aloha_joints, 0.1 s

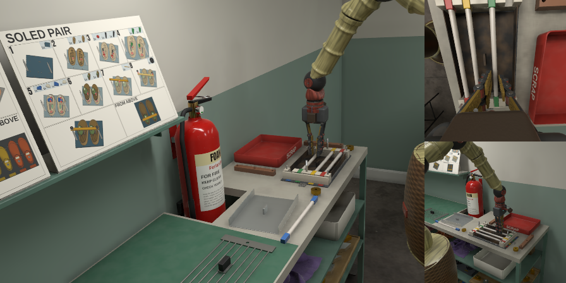R joints 35 18 35 93 0 33 -107, 477 -311 54, 0 0 -100, 95 -31 0, 18. Torso joints 210. Base. Camera 462 1263 645, 25 -91 -32, -97 -23 -9
[0.611, 0.320, 0.615, 1.616, 0.005, 0.583, -1.870, 0.14, 0.210, 0.000, 0.000, 0.000]

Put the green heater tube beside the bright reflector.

[0.610, 0.333, 0.623, 1.611, 0.006, 0.564, -1.865, 0.14, 0.210, 0.000, 0.000, 0.000]
